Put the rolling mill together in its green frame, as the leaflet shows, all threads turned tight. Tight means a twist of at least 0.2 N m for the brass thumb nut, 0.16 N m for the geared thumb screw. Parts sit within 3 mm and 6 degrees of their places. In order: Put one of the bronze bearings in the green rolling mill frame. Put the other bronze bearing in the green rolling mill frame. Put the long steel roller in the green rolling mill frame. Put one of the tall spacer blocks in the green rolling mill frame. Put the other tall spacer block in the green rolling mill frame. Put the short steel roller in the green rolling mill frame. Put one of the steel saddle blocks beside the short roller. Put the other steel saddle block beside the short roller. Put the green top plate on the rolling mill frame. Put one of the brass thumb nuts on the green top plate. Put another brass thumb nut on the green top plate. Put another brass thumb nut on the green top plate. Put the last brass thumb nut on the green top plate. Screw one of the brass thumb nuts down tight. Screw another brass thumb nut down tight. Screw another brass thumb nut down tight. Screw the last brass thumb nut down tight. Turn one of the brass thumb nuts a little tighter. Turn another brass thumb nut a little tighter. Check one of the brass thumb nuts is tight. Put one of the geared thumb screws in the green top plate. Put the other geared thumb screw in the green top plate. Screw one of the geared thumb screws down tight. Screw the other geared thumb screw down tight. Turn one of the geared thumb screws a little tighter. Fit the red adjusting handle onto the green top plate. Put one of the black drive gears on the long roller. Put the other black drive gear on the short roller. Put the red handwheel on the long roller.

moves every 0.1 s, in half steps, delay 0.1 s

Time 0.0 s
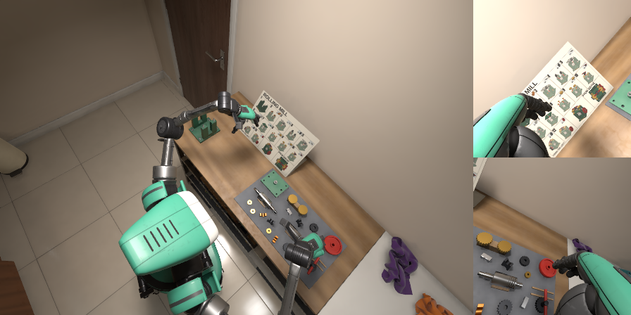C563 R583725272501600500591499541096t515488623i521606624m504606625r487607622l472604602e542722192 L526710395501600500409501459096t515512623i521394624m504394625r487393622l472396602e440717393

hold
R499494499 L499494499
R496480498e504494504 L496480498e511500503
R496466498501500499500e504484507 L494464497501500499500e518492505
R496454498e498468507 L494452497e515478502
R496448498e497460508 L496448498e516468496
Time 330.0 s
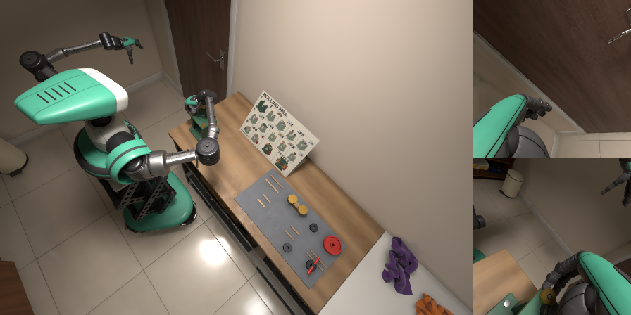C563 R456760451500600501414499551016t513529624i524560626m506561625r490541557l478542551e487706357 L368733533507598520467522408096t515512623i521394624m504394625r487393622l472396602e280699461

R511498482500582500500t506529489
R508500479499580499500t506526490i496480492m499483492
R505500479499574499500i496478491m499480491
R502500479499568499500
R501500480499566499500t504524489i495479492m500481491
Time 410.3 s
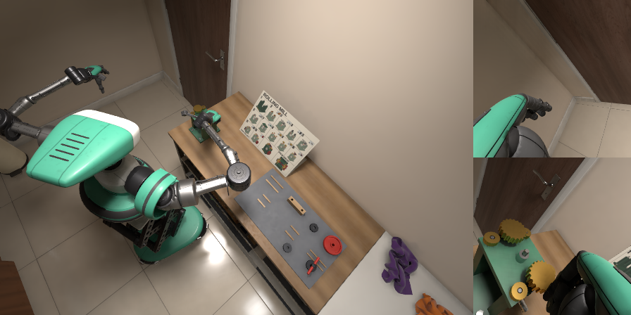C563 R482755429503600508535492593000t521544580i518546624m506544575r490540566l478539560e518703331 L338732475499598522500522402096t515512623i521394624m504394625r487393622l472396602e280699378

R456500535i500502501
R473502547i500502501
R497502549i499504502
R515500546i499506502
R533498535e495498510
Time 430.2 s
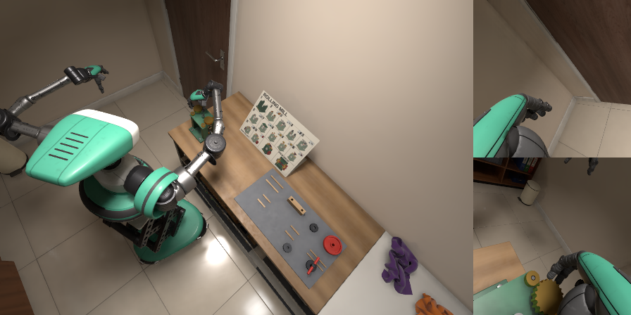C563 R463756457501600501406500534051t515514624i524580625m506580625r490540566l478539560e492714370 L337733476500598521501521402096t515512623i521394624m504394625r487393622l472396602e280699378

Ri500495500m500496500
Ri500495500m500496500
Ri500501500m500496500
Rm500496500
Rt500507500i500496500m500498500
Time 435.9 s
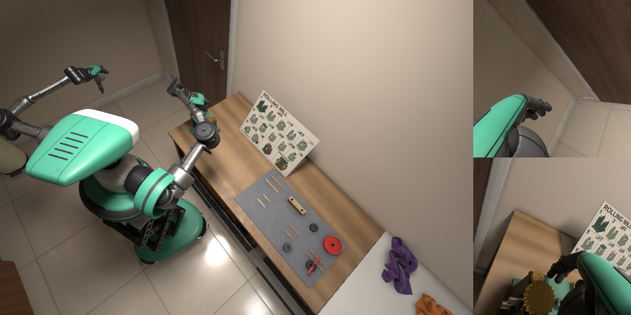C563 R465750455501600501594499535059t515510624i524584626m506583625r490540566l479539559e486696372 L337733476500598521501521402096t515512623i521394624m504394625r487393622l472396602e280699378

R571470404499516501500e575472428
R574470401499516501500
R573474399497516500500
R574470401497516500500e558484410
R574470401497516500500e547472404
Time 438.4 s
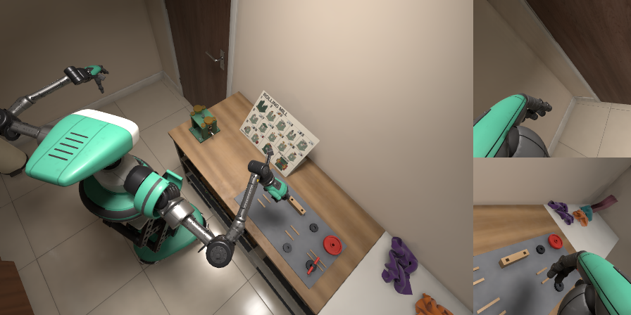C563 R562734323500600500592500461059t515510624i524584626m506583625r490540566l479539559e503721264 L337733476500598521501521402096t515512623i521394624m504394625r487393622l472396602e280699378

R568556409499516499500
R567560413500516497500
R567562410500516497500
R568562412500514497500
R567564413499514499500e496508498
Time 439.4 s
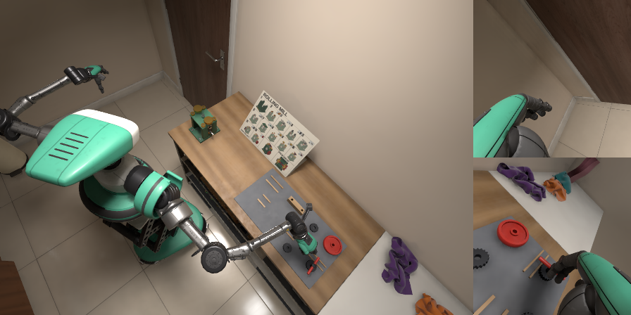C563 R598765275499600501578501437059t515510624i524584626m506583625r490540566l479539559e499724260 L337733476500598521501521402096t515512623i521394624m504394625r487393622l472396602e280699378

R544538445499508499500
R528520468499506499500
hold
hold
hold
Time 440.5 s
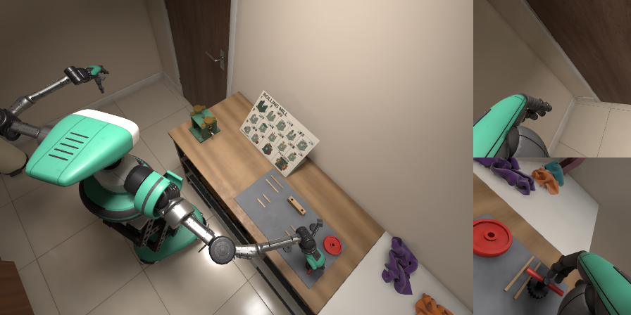C563 R607774263500600500574500432059t515510624i524584626m506583625r490540566l479539559e504721266 L337733475500598522501522402096t515512623i521394624m504394625r487393622l472396602e280699378

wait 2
B499497500
B496489501
B493480501
B491475500
B491476500
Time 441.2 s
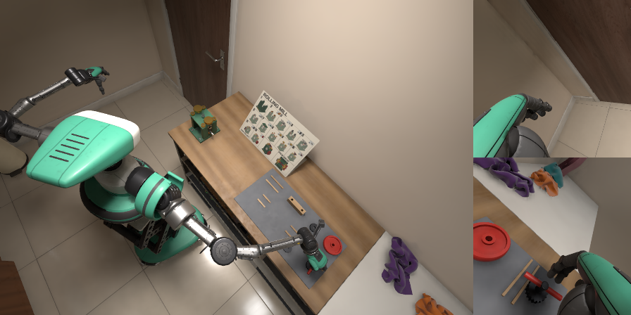C563 R610773261501600499574499433059t515510624i524584626m506583625r490540566l479539559e507721262 L339734473500598521501521402096t515512623i521394624m504394625r487393622l472396602e283699374

B494484500
hold
hold
hold
hold
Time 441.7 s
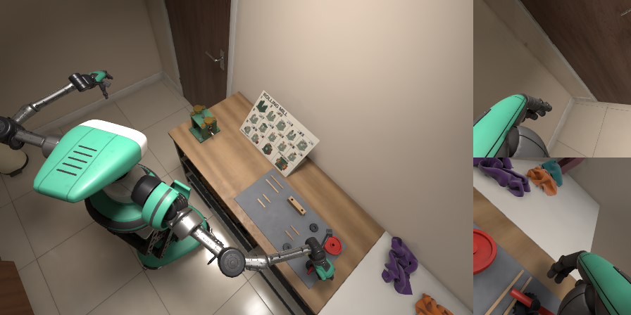C563 R615774254500600500574500432059t515510624i524584626m506583625r490540566l479539559e512721257 L345733466499598522501522402096t515512623i521394624m504394625r487393622l472396602e287699369

hold
hold
hold
hold
hold
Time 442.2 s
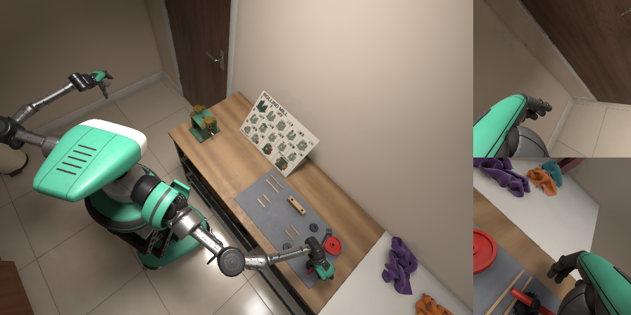C563 R615774254500600500574500432059t515510624i524584626m506583625r490540566l479539559e512721257 L345732466499598522501522402096t515512623i521394624m504394625r487393622l472396602e287699369

hold
Rt500503500i500499499m500498500
R500502497t500509500i500493499m500492500
Rt500513501i500488500m500488501
Rt500503500i500495500m500496500
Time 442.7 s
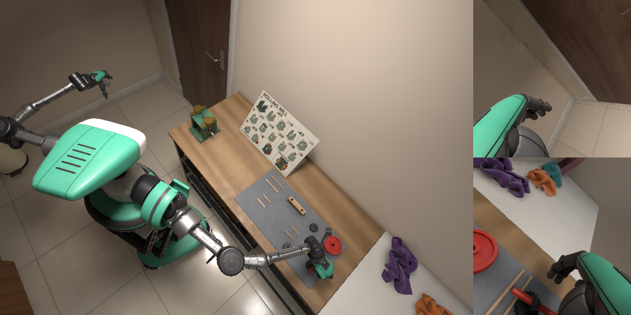C563 R615774255500600500574500432053t515513624i524581625m506580625r490540566l479539559e512721257 L345733466500598522501522402096t515512623i521394624m504394625r487393622l472396602e287699369

R499498501t501508499i499496500m500497499r500500499
Rt500501500i500498500m500497500r499500500
Rt500503500i500496500m500496500
Rt500502500i500498500m500499500
R499500499t501516497i499492499m500494498r500500498l500501498
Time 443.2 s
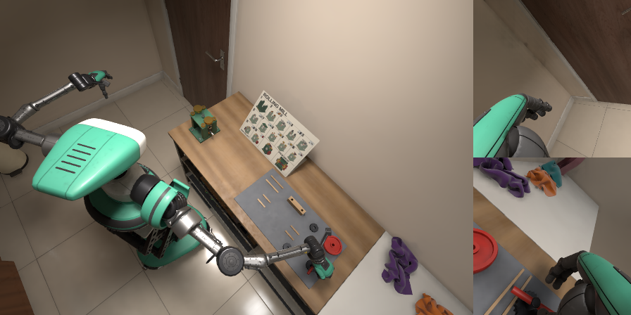C563 R615774255500600500574500432035t515522624i524572625m506571625r490540566l479539559e512721257 L345733466500598521501521402096t515512623i521394624m504394625r487393622l472396602e287699369

Rt500501500i500499500m500499500r501500500l501500500
Rt501508498i500495499m500494499r500500499l501500499
Rt499493501i501503500m500502501r500500501l500500501
Ri500502501r500500501l500500501
Rt499494502i500503501
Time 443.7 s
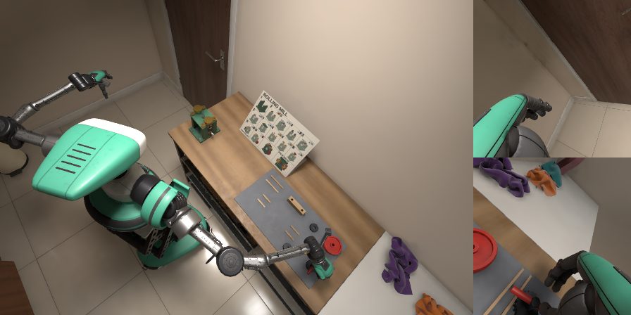C563 R615774254500600500574500432022t516530623i524567624m506567624r490540565l479539559e512721256 L345733466500598521501521402096t515512623i521394624m504394625r487393622l472396602e287699369

R500508500
R499526501
R499538501
R500544500
R500538500
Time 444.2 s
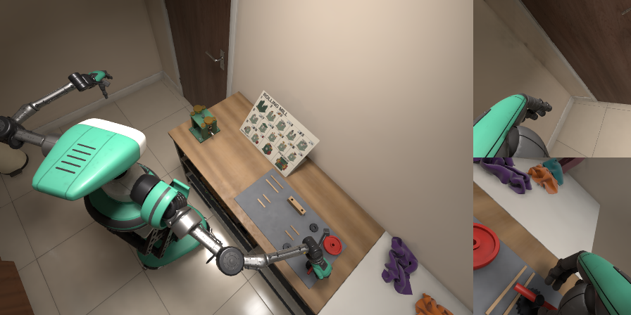C563 R614779255500600500574500432031t515524625i524570626m506570625r490540566l479539560e512721257 L345733466500598521501521402096t515512623i521394624m504394625r487393622l472396602e287699369

R500530500
R499518499
hold
hold
hold
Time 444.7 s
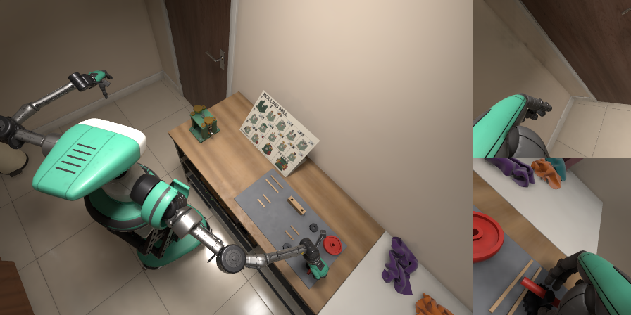C563 R614786254500600500574500432031t515524625i524570626m506570625r490540566l479539560e513722258 L345733466500598521501522402096t515512623i521394624m504394625r487393622l472396602e287699369

hold
Rt500505500i500497500m500498500
Rt500507500i500495500m500495500
Rt500507500i500495500
Rt500506500i500494500m500495500
Rt500505500i500494500m500495500
Rt500500499i500494500m500495500
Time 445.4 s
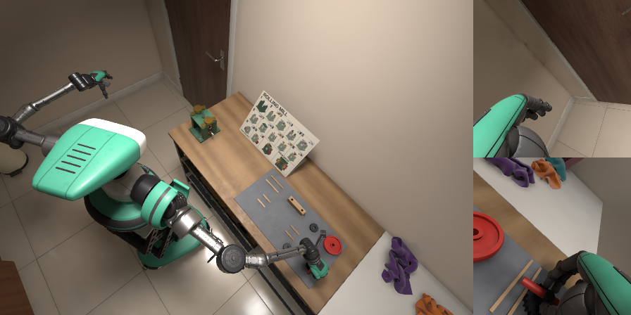C563 R614786255500600500574500433019t515531625i524564626m506565625r490540566l479539560e513722258 L345733466500598522501522402096t515512623i521394624m504394625r487393622l472396602e287699369

Ri500494500m500495500
Ri500494499m500495500
Ri500499499m500495500
Rm500495500
Rt501505499i499496499m500499499
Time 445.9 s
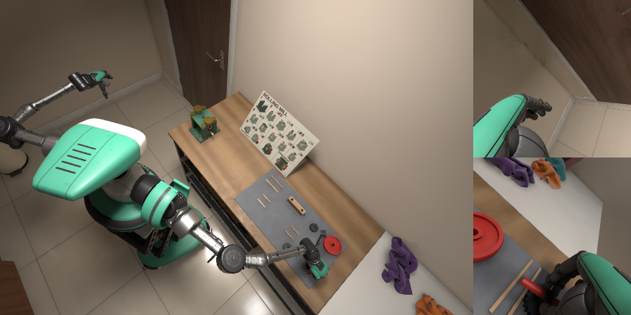C563 R614786254500600500574500432013t514530624i524558626m506557626r490540566l479539560e513722258 L345733466500598522501522402096t515512623i521394624m504394625r487393622l472396602e287699369

Rt502512497i498492498m499496497r500500498l500500498
Rt502516495i498490497m499494496r500500497l501500497
Rt501514496r500500497
Rr500500497l501501497
Rr500500497
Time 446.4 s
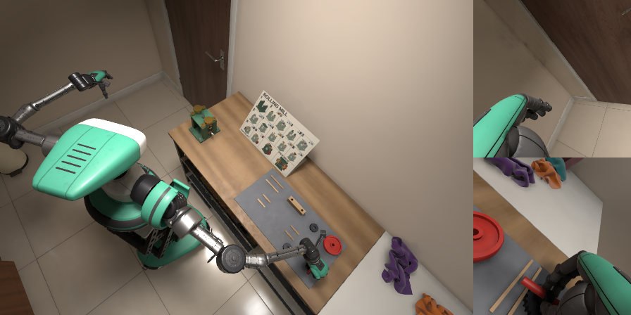C563 R614786254500600500574500433010t514532624i524557625m506557625r490540563l479539557e513722258 L345733466500598522501522402096t515512623i521394624m504394625r487393622l472396602e287699369

Rt502514496r500500497l500500498
Rr500500497l500500498
hold
Rr500501497l500501498
R499498501
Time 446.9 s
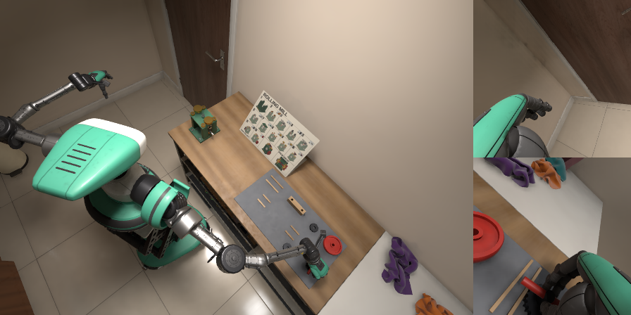C563 R614786254500600500574500433010t514532624i524557625m506557625r490540559l479540553e513722258 L345733466500598522501522402096t515512623i521394624m504394625r487393622l472396602e287699369

hold
Rr499501499l500501499
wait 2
R500476503r500502499
R495452510
R478440532501494501500t501515495m500493497
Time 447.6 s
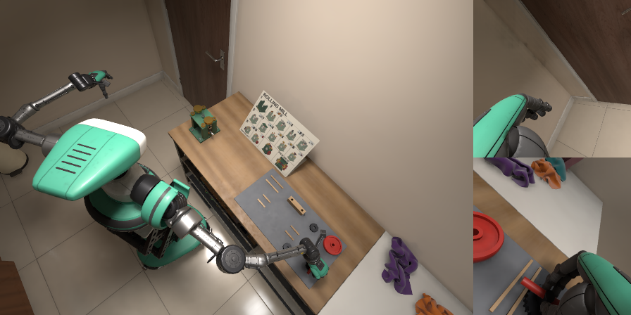C563 R614784255500600500574500432010t514532624i524557625m506557625r490542556l478542551e512721257 L345733466500598522501522402096t515512623i521394624m504394625r487393622l472396602e287699369

R457436554500488500500e464516465
R444432572500484500500t502517495i498490497e462518465
R438434583500482500500t502519494i498489496m499491496e468512472
R437438588500480500500t502520493i498488495e474506478
R436440590501480501500e485502487
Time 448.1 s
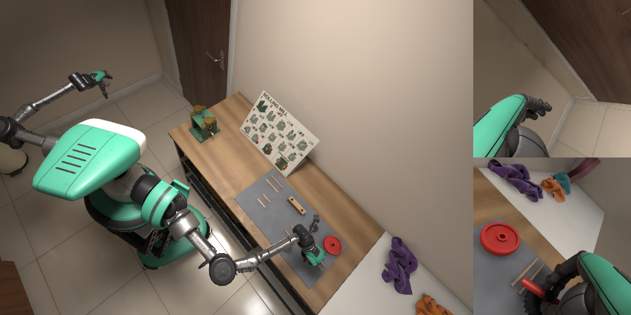C563 R603768269501600500580499441010t514532624i524557626m506557625r490543556l478542551e504724249 L345733466500598522501522402096t515512623i521394624m504394625r487393622l472396602e287699369

R435440588500482503500i497489496e490504493
R435438588500482503500
R436438590501480501500
R434440591501480501500
R434442591501480501500e517492512
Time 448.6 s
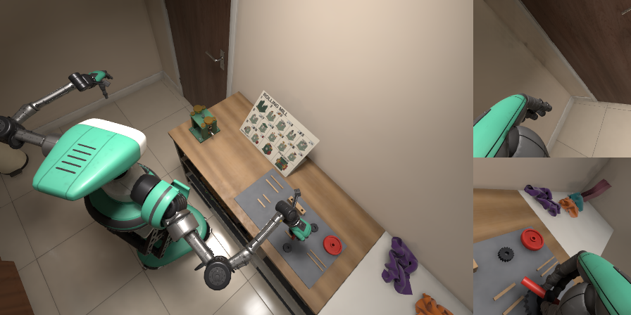C563 R586752292501600500589499455010t514532624i523557626m505556625r490543556l478542551e502724247 L345733466500598521501521402096t515512623i521394624m504394625r487393622l472396602e287699369

R433444592500480503500e525494521
R430454595500480503500
R429466596501478501500
R427480598500478500500
R426490602499478501500
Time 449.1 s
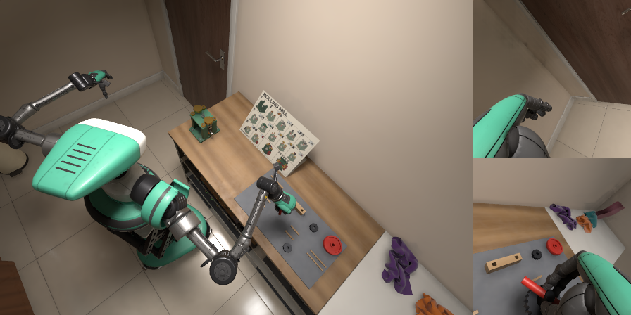C563 R568739317502600500596499472010t514532624i523557626m505556625r490543556l478542551e507721252 L345733466500598522501522402096t515512623i521394624m504394625r487393622l472396602e287699369

R426496602500478503500
R424498601501478501500
R424498601501478501500
R426498599501478501500
R426498599501478501500
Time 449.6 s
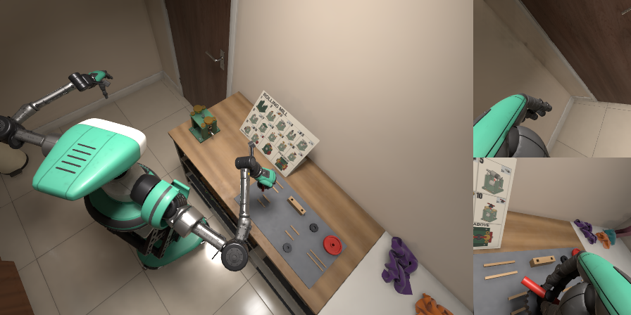C563 R549738343502600500600498492010t514532624i523557626m505556625r490543556l478542551e517713263 L345733466499598522501522402096t515512623i521394624m504394625r487393622l472396602e287699369

R426498599501478501500
R426498599501478501500e529456587
R426498599501478501500e524454590
R427498598501478501500e515452598
R427500598499478501500e509456601
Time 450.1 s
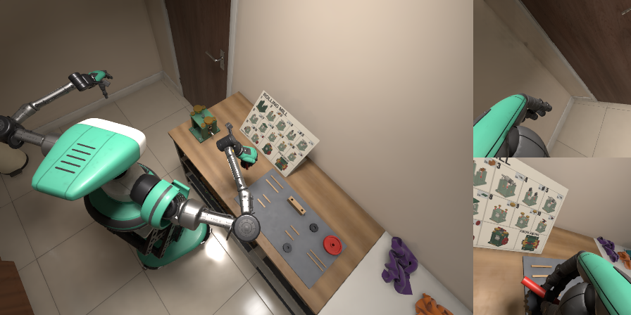C563 R529738370501600501599499512010t514532624i523557626m505556625r490543556l478542551e526702285 L345733467500598522501522402096t515512623i521394624m504394625r487393622l472396602e287699369

R427496598500478500500e500460603
R426496599501478501500t501519493i498487495e493466602
R427498598501478501500e485472601
R427498598503478500500e478478600
R427498598503478500500e469482599
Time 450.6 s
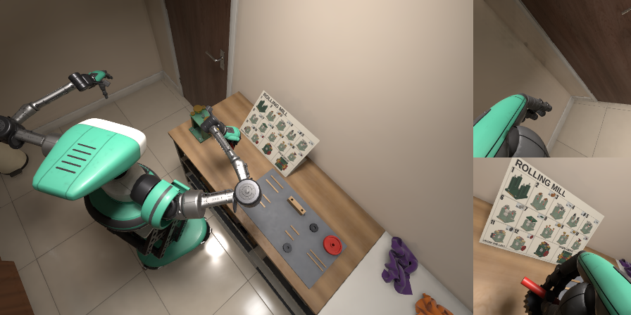C563 R509738396501600500595499532009t514532624i523557626m505557625r490543556l478542551e525692313 L345733467499598522501522402096t515512623i521394624m504394625r487393622l472396602e287699369

R427496601501478501500e462484598
R428496599501478501500e458492593
R428496599503478500500e451494589
R427498598503478500500e446494583
R429498596501480499500
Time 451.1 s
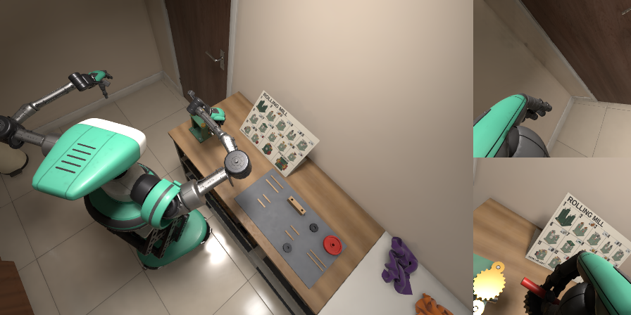C563 R490738423500600500587500550009t513532624i524557626m505557625r490543556l478542551e515688339 L345733467499598522501522402096t515512623i521394624m504394625r487393622l472396602e287699369

R433496592503480500500
R440502583503482500500
R460514559503486500500
R478526535503492500500
R494520514
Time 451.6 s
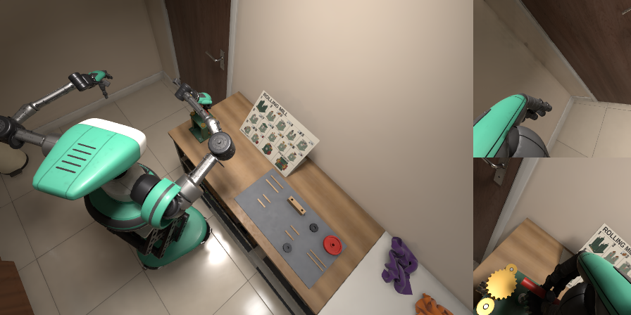C563 R474739444501600500578500563009t513532624i524557626m505557625r490543556l478542551e500691357 L345733467500598521501521402096t515512623i521394624m504394625r487393622l472396602e287700369

hold
hold
hold
hold
hold
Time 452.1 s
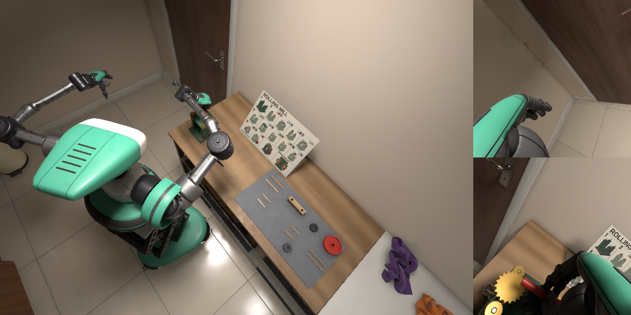C563 R472743447500600501576499565009t513532624i524557626m505557625r490543556l478542551e499692358 L345733467500598521501521402096t515512623i521394624m504394625r487393622l472396602e287700369

hold
R501496499
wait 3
R501504501503498503500
R501508501505498506500e509502495
R500508500e506498495
R500506500
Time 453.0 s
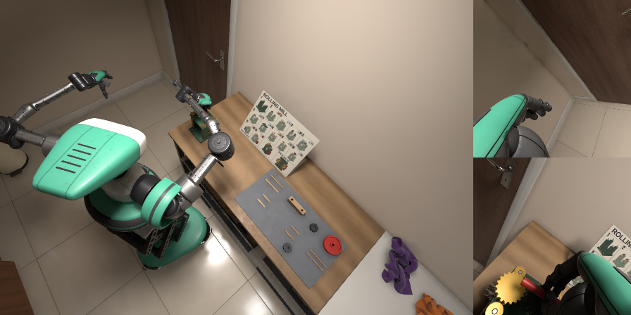C563 R472744447499600503576499565009t513532624i524557626m505557625r490543556l478542551e500693357 L345733467500598521501521402096t515512623i521394624m504394625r487393622l472396602e287699369

R500508500
R500506500
R500506500
R499506499
R500508497
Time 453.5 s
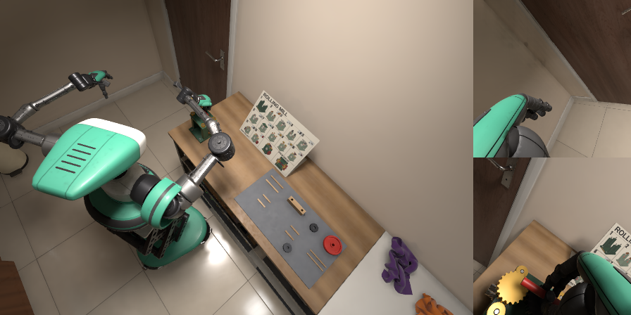C563 R472746448498600503576499565009t513532624i524557626m505557625r490543556l478542551e500693357 L345733467500598521501521402096t515512623i521394624m504394625r487393622l472396602e287699369

R501508499
R500508500
R499504499t503519494m500490495
R499502499
hold
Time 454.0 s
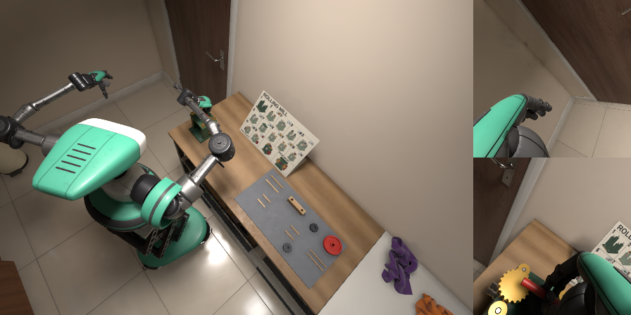C563 R472748447498600503576499565009t513532624i523557626m505556625r490543556l478542551e501694357 L345733467500598521501521402096t515512623i521394624m504394625r487393622l472396602e287699369

hold
hold
Li501500500r500508501l500501501
Li502500500m501500500r500538496l502520507
Li502500500m502500500r502563471l505552498
R500500500 Lr502553450l507562471
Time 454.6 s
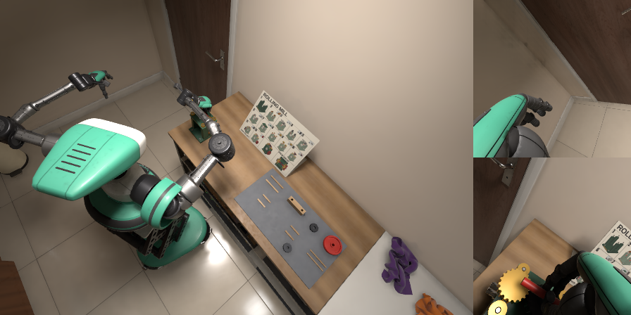C563 R472748447498600503576499565009t513532624i523556626m505556625r490543556l478542551e501694358 L345733466500598521501521402096t515512623i522395624m505394625r487420621l473409608e287699369

Lr502525452l505540452
Lr501504474l502513464
Ll500500483
Lr500500498l500499496
R500502500t502510497i499494498m500496498 L513500493499504501500t500495501i501509501m500506500r500500498l500499497
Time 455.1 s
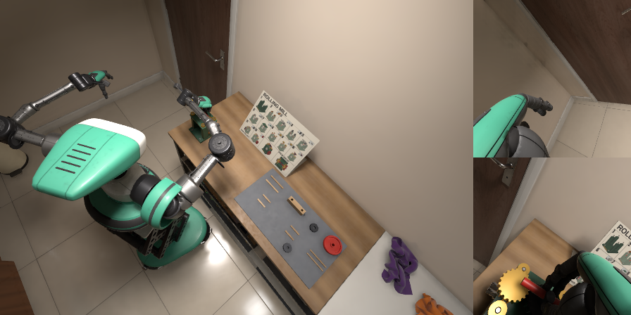C563 R472748447498600503576499565009t513532624i523556626m505556625r490543556l478542551e501694358 L345733466500598522501522402096t515512623i523394624m506394625r490460567l478462562e287699369

Rt500501500i500499500m500499500 L539498483497510503500t500489501i501514501m500511500
Rt500499500i500501500m500501500 L568498470496514504500t500489501i500514500m500512500
Rt500499500i500502500m500502500 L589500461496514504500t500487500i500511500m500512500
R500490500t500498500i500502500m500502500 L602500454497514506500t500488500i500505500m500512500
R501464499t500497500i500503500m500503500 L608500452497514506500t500495500i500505500m500505500
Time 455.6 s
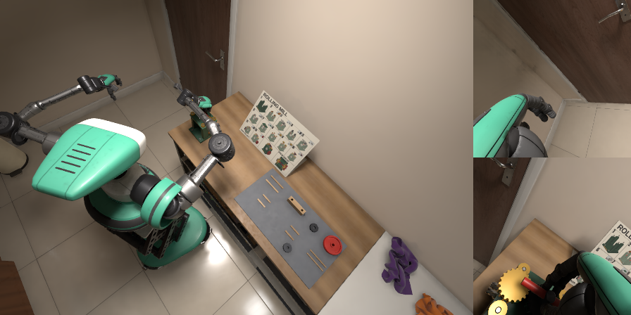C563 R472749447498600503576499565014t513530624i524558626m506558625r490543556l478542551e501695358 L360733459499598519491519402071t515497624i524413625m506409625r490460566l478461560e289700375

R515450481t501492500i500510500m500510500r500498503l500499502 L609500450496514504500i500501500
R536454453t501492500i500512500m500512500r500497504l501497503 L609500450496514504500t500494500i500504500m500502500l501500499
R555464427500498500500t501495500r500500505l500498505e561480430 L611498449496514504500t500498500i500501500l501500500
R565472412t501499500r500499503e565482415 L611498449496514504500t500496500i500503500
R571478406499498499500m501502500r500500502l500500502e564490405 L611498449496514504500t500501500i500499500e600540604
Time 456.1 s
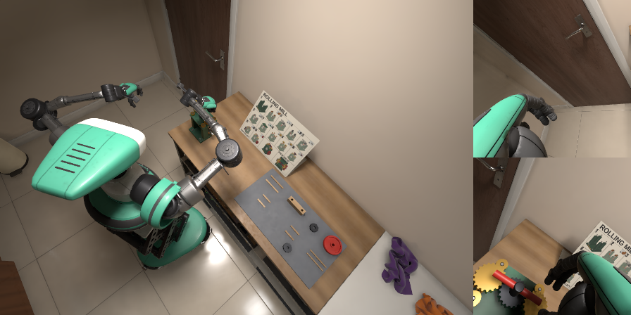C563 R480738436498600504575499566034t514522624i524571626m506571625r490541561l478539555e508690349 L389733446497599516477515404059t515490624i524417625m506415625r490460566l479461559e300709400

R571482404497496500500r500500502l501500502e559500399 L611498452496514504500e614528593
R571484404r500500502 L611498452497514506500e623520582
R571488404497498500500r500500502 L611500449497516506500e626504565
R571494404r500500502l500500502 L611500449498516504500e616472548
R571498404499498499500r500500502 L611500449497514503500e609440532
